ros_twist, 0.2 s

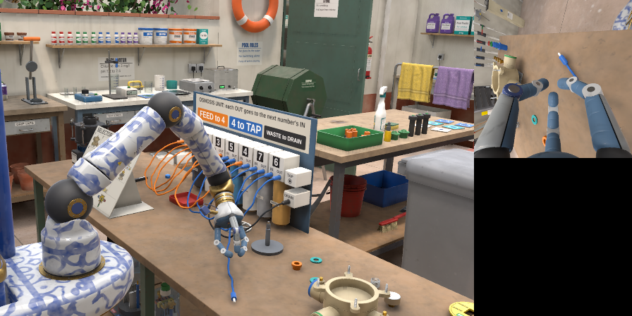R 484 -130 102, -27 -71 -65, 25 60 -76, 18, tips 0 -17 147, 15 8 146, -14 9 146. Base. Camera -372 -1169 741, 61 75 -26, 78 -62 4

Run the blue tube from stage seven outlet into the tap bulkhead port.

twist: {linear: {x: -0.091, y: -0.093, z: -0.127}, angular: {x: -0.01, y: 0.05, z: -0.60}}
gripper: {position: 0.018}
thumb: {thumb_x: 0.000, thumb_y: 0.000, thumb_z: 0.000}
index: {index_x: 0.000, index_y: 0.000, index_z: 0.000}
middle: {middle_x: 0.000, middle_y: 0.000, middle_z: 0.000}
cmd_vel: {linear: {x: 0.000, y: 0.000}, angular: {z: 0.00}}
